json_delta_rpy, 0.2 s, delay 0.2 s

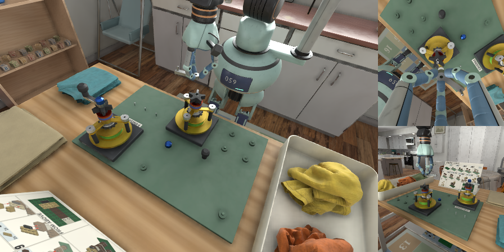R 376 -62 245, 1 0 -100, 34 -94 0, 16, tips 0 -15 146, 14 8 146, -14 8 146. Base. Camera 821 136 553, -60 -27 -75, -49 87 8

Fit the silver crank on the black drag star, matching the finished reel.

{"arm": {"position": {"x": -0.5, "y": 1.0, "z": -8.2}, "rotation": {"roll": 0.1, "pitch": 0.1, "yaw": -0.4}, "grip": 0.00}}
